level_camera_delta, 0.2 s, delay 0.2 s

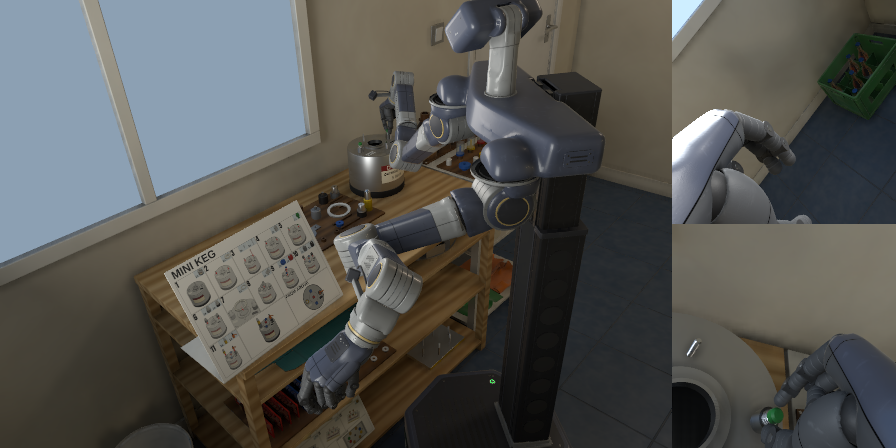R 131 770 1918, 0 100 0, -32 0 95, 9, tips 15 30 124, 16 62 125, 7 45 63, -10 42 56, -22 42 51. L -66 721 622, 0 100 0, 93 0 37, 45, tips 15 -17 124, 24 -76 126, 7 -77 125, -10 -40 66, -21 -39 60. Base. Camera 979, -4 52 85, 100 8 0

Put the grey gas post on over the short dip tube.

R501499500500500500502t500500500i499502500m500499508r500498508l501498504 L500500500500500500499t500500500i500500500r500500499l500500500 B500500500
